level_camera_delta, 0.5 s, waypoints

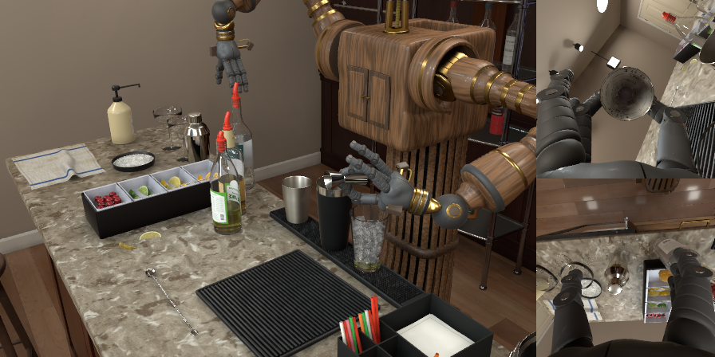R -149 462 1812, 0 100 0, 53 0 -85, 126, tips 0 -75 145, 23 74 147, 0 74 147, -23 74 147. L 149 501 1104, -94 -28 21, -18 90 39, 18, tips 0 19 144, 23 -79 145, 0 -16 146, -23 -79 145. Camera 762, -2 41 91, 100 4 0

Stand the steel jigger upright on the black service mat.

R500500500500500500500 L429519459548461476486t500481492i500500500m500528486r500500500
